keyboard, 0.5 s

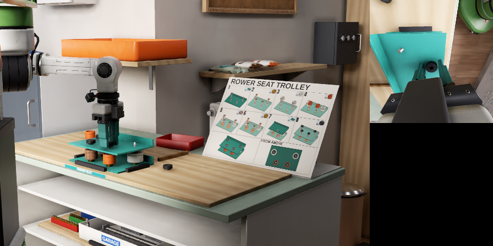R -233 356 1685, 0 100 0, -54 0 -84, 35. Base. Camera 449, 0 17 98, 100 0 0

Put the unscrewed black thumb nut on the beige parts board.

> r1 e61
